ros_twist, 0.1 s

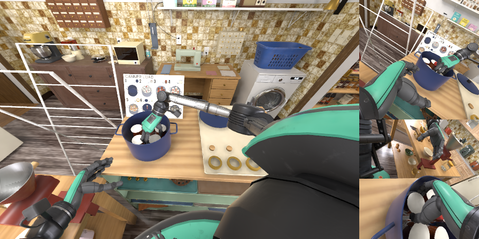R 469 -136 111, 0 -1 -100, -22 98 -1, 59, tips 16 10 124, 23 84 125, 6 83 125, -10 41 61, -22 40 55. L 356 58 174, 13 -87 -47, -99 -14 -1, 90, tips 15 6 124, 21 -99 126, 4 -100 125, -12 -100 122, -28 -100 105. Base. Head -32 42. Camera 77 -43 600, 62 -39 -68, -52 -85 1

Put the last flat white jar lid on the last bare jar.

right_twist: {linear: {x: 0.000, y: 0.000, z: 0.000}, angular: {x: 0.00, y: 0.00, z: 0.00}}
right_gripper: {position: 0.059}
right_thumb: {thumb_x: 0.001, thumb_y: -0.020, thumb_z: 0.000}
right_index: {index_x: -0.001, index_y: 0.024, index_z: 0.000}
right_middle: {middle_x: 0.000, middle_y: 0.022, middle_z: 0.001}
right_ring: {ring_x: 0.000, ring_y: 0.000, ring_z: 0.000}
right_little: {little_x: 0.000, little_y: 0.000, little_z: 0.000}
left_twist: {linear: {x: 0.000, y: 0.000, z: 0.000}, angular: {x: 0.00, y: 0.00, z: 0.00}}
left_gripper: {position: 0.090}
left_thumb: {thumb_x: 0.000, thumb_y: 0.000, thumb_z: 0.000}
left_index: {index_x: 0.000, index_y: 0.000, index_z: 0.000}
left_middle: {middle_x: 0.000, middle_y: 0.000, middle_z: 0.000}
left_ring: {ring_x: 0.000, ring_y: 0.000, ring_z: 0.000}
left_little: {little_x: 0.000, little_y: 0.000, little_z: 0.000}
cmd_vel: {linear: {x: 0.000, y: 0.000}, angular: {z: 0.00}}
head: {pan: 0.00, tilt: 0.00}
